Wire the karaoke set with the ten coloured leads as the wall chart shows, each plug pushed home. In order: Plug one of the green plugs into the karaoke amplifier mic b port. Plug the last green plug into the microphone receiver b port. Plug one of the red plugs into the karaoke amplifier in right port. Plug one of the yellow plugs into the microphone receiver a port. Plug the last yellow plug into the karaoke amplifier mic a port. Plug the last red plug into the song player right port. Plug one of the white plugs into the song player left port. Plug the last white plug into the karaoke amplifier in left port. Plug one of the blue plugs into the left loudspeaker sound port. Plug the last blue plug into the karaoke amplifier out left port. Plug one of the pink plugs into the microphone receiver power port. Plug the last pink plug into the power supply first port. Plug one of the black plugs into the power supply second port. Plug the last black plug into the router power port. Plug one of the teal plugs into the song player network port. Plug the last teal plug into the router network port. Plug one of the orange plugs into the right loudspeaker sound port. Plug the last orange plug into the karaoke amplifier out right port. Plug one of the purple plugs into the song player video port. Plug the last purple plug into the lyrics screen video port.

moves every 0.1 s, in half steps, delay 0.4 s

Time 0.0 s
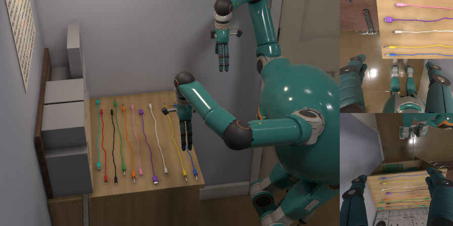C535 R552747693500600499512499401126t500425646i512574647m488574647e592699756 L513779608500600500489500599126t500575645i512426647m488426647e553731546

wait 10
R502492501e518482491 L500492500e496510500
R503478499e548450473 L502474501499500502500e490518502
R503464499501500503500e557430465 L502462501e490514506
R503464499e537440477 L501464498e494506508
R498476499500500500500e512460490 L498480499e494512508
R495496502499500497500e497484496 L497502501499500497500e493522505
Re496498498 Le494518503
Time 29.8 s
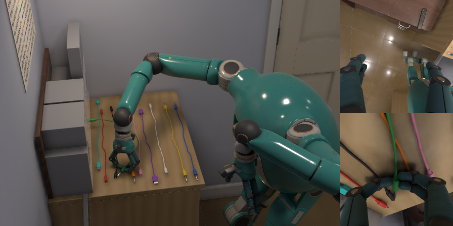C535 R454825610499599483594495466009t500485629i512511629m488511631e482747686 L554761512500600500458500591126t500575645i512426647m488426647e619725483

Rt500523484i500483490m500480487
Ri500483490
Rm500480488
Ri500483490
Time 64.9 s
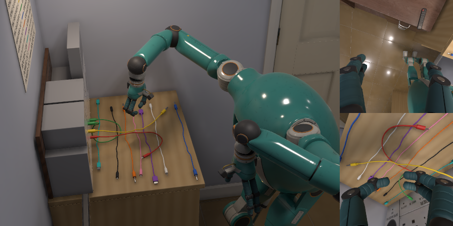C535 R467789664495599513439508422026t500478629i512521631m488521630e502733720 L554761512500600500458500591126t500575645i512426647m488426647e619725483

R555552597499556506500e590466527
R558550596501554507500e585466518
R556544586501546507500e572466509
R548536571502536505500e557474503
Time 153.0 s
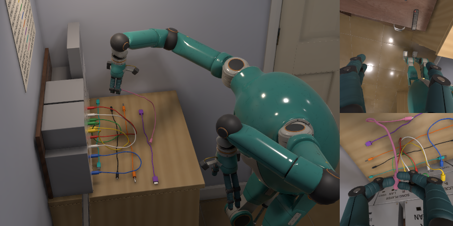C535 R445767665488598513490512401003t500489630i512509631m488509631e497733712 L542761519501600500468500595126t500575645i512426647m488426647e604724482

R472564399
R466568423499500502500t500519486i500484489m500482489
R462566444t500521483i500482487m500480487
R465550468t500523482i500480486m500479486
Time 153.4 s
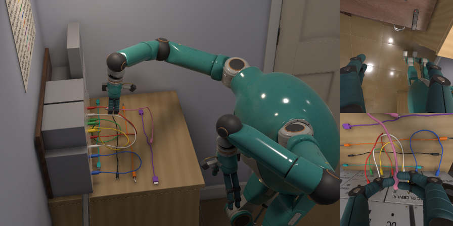C535 R442774638485598511519514403003t500489630i512509631m488509631e488736694 L542761519500600500468500595126t500575645i512426647m488426647e604725482

R472536485t500524480i500479485m500478485
R484518496t500523482i500480486m500479486
Rt500520485i500483488m500481488
Rt500518487i500484490m500483490
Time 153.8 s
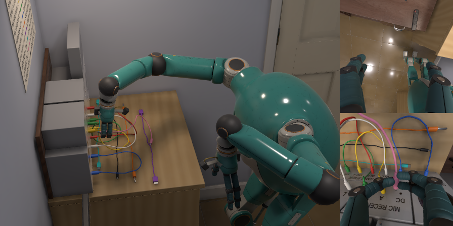C535 R435788620484598511521514403003t500489630i512509631m488509631e484743676 L542761519500600500468500595126t500575645i512426647m488426647e604725482

hold
hold
hold
hold
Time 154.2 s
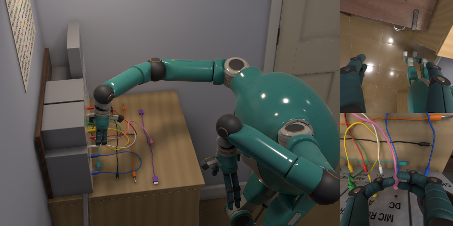C535 R431793618484598510521514403003t500489630i512509631m488509631e484746672 L542761519500600500468500595126t500575645i512426647m488426647e604725482

hold
hold
R498498499501500498500
R496496500502498496500
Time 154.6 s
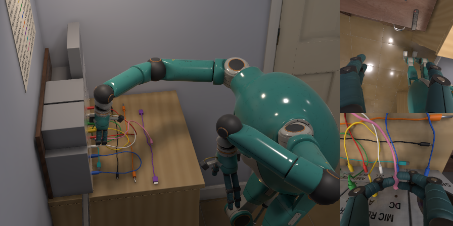C535 R431793618484598510521514403003t500489630i512508632m488509632e484746672 L542761519500600500468500595126t500575645i512426647m488426647e604725482

R492496498501498494500
R492496498502500492500
R492496498501500494500
R492496498502498496500
R491498500
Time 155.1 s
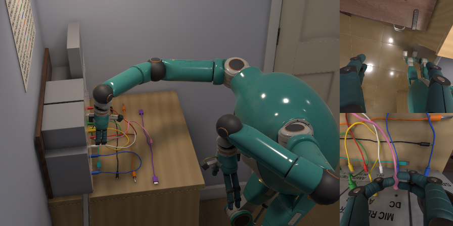C535 R431792618485598511522514403003t500489630i512508632m488509632e484745671 L542761519500600500468500595126t500575645i512426647m488426647e604725482

R489500499
R489500499
R490500497
R489500499
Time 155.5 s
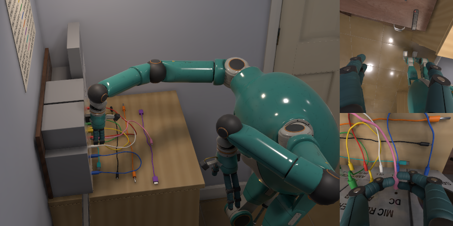C535 R429791618490599512523514404003t500489630i512508632m488509632e484745666 L542761519500600500468500595126t500575645i512426647m488426647e604725482

R487500500499500502500t500519486i500483489m500482489
R485500499t500521483i500482487m500480487
R483500498501500503500t500523481i500480485m500479485
R480500499t500524480i500479485m500478485
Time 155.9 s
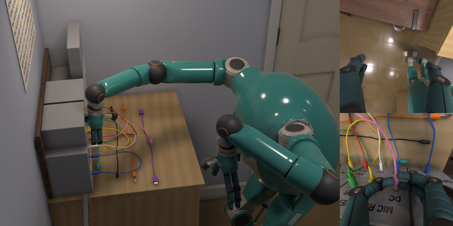C535 R427791617490599512524514404003t500489630i512508632m488509631e484744664 L542761519500600500468500595126t500575645i512426647m488426647e604725482

R482500500
R482500500
hold
hold
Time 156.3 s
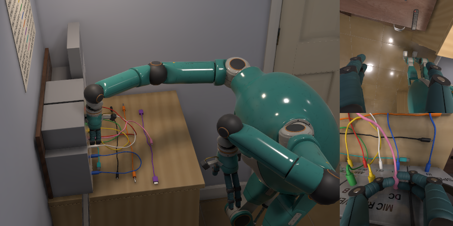C535 R426791617489599512524514404003t500489630i512508632m488509631e484744662 L543761519500600500468500595126t500575645i512426647m488426647e604725482

R488502501
R493502501t500518486i500485489m500484489
Rt500505495i500497496m500497496
R493498501499500502500t500495500i500506499m500506499
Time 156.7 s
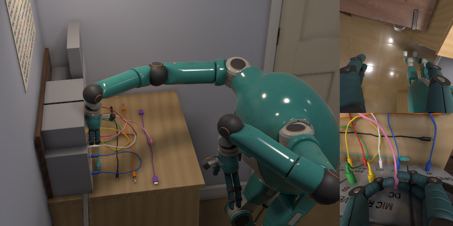C535 R425791617490599512524514404003t500489630i512509632m488509631e485744660 L543761519500600500468500595126t500575645i512426647m488426647e604725482

R498482499t500494500i500508499m500507499
R510468498498498499500t500494500i500507500m500507500
R536472508498484499500t500497500e501484555
R559488522496470500500i500501500
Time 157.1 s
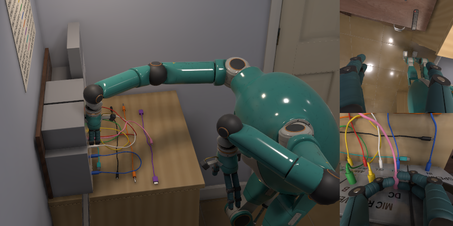C535 R425791617489599512524514404004t500488630i512509631m488509631e484744661 L542761519500600500468500595126t500575645i512426647m488426647e604725482

R573498534494458499500t500496500i500503500m500504500
R580502538494448499500i500503500
R581504539494442499500m500502500
R579506539493442496500
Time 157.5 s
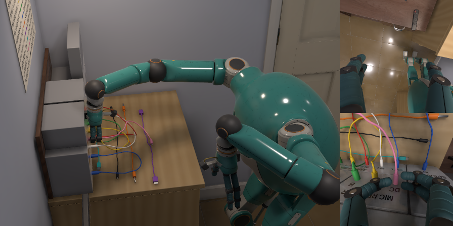C535 R428786617487599510529514405017t500482629i512517630m488517630e484742666 L542761519500600500468500595126t500575645i512426647m488426647e604725482

R574508539494440494500
R569512541494440494500
R563520544494440494500e535498575
R554530547494442494500
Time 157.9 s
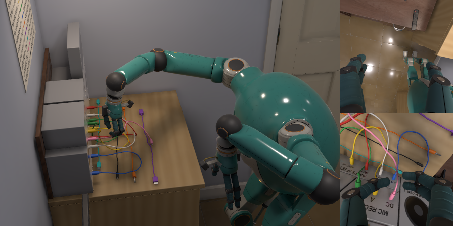C535 R445787625485599501561510421024t500479629i512519631m488520630e486743690 L542761519500600500468500595126t500575645i512426647m488426647e604725482

R545540547497442494500
R541552547497442494500
R539558546497442494500
R539560546498442495500
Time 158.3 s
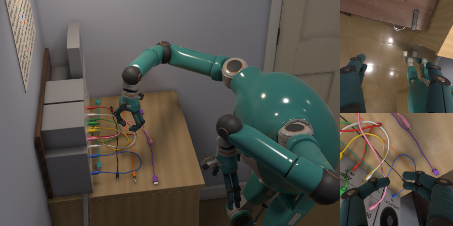C535 R460790634490599491589505455024t500479629i512520631m488520630e493744708 L542761519500600500468500595126t500575645i512426647m488426647e604725482

R541558542500446496500
R541552538500454496500
R535544528500464496500
R528534519500474496500
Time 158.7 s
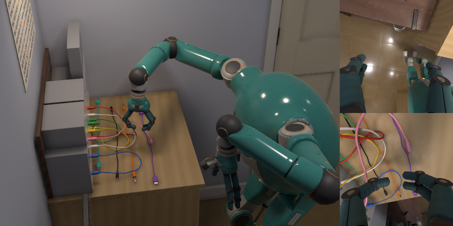C535 R469800644500599486600499496024t500479629i512520631m488520630e501746720 L542761519500600500468500595126t500575645i512426647m488426647e604724482

R517522511501486498500
hold
R500500500500498500500
hold
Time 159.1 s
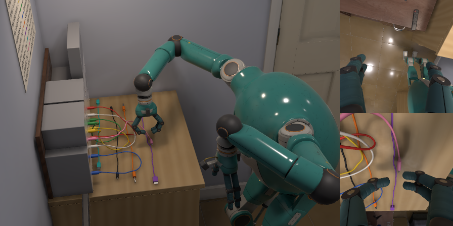C535 R478812652509599487595496531024t500479629i512520631m488520630e506748726 L542761519500600500468500595126t500575645i512426647m488426647e604724482

hold
R497510501504506502500
R496518503506512506500
R498526504508516506500
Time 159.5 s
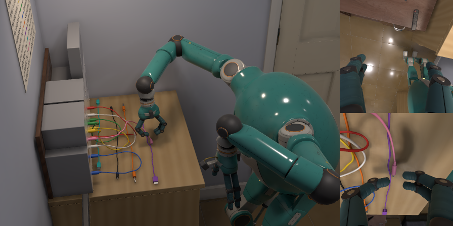C535 R480814653511599487593495537024t500479629i512520631m488520630e507748727 L542761519500600500468500595126t500575645i512426647m488426647e604724482

R498530504510520507500t500503500i500497500m500497500e490506488
R499536502509516505500t500505499i500497499m500497499
R499538502507510504500t500503500i500498500m500498500
R499534502t500504499i500497499m500497499
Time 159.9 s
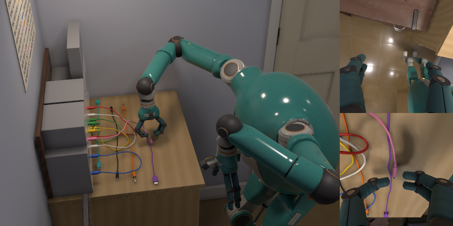C535 R480816654508599489594496534024t500479629i512520631m488520630e506749727 L542761519500600500468500595126t500575645i512426647m488426647e604724482

R497524501t500500501i500499501m500499501
R494516499t500501500i500497499m500497499
R488514498t500497503i500501501m500501501
R481512497t500496504i500501502
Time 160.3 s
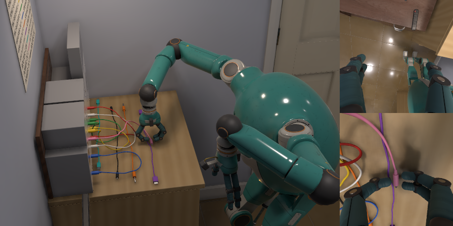C535 R479824654503600495597498522018t500482629i512518630m488518630e505751725 L542761519500600500468500595126t500575645i512426647m488426647e604725482

R480510496498500499500t500498505i500498503m500497501
R489508499489500494500t500500504i500497502
R498504504481500488500t500501504m500496501
R501504503485500490500t500501503i500497501m500501500
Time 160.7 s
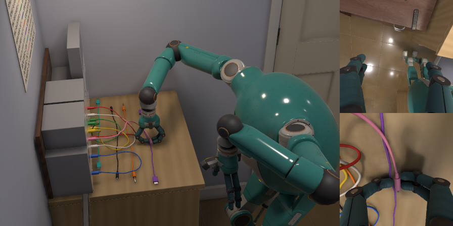C535 R478826654503600496598498522012t500487625i512516628m488516629e504753724 L543761519500600500468500595126t500575645i512426647m488426647e604725482

R501508503t500496502i500496501
Rt500497502i500501501m500499499
R502510501t500505497i500494497m500491496
Rt500514491i500488493m500484491
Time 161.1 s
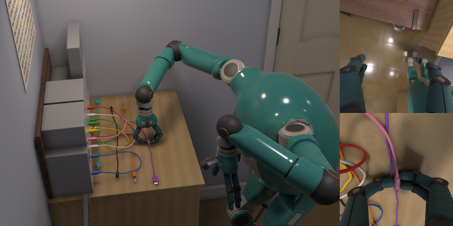C535 R476825653507599489597496522008t500488627i512514629m488514631e505753725 L542761519500600500468500595126t500575645i512426647m488426647e604725482

Rt500520487i500483490m500480488
hold
Rt500520486i500484490
Ri500484490m500481489
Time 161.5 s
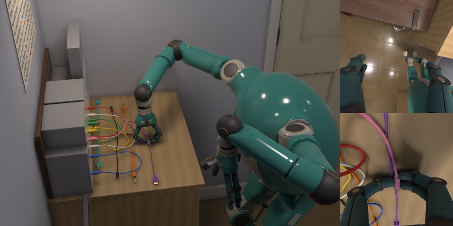C535 R476825653508599486597495522007t500488627i512512629m488513630e505753726 L542761519500600500468500595126t500575645i512426647m488426647e604725482

Ri500483490
R504506502t500520485
R504490502
R502470501501504498500
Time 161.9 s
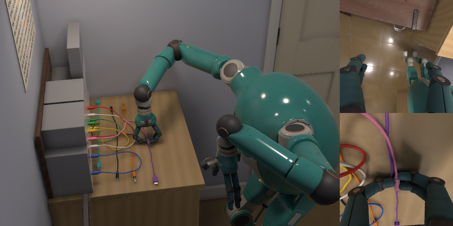C535 R476825653508599486597495522004t500490627i512510629m488511629e505753726 L542761519500600500468500595126t500575645i512426647m488426647e604725482

R496444491498516499500t500520485
R488424480498528499500t500517488i500486491m500483491
R479416462501540498500t500515490i500488493m500485493
R469414447501550498500t500516490
